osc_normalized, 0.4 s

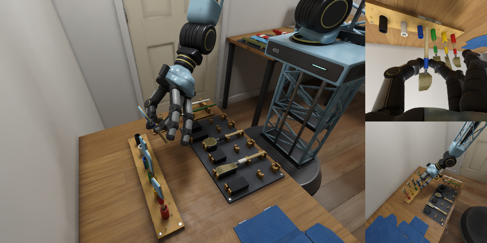R 788 140 163, 67 39 -63, -39 91 13, 6, tips 0 -16 175, 30 95 176, 0 13 178, -30 94 177. Camera 861 540 495, -28 -72 -64, -92 40 -4

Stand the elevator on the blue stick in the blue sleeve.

[0.226, 0.070, -0.016, 0.038, -0.421, 0.039, 1.00, 0.000, 0.000, 0.000, 0.000, 0.000, 0.000, 0.000, 0.000, 0.000, 0.000, 0.000, 0.000]
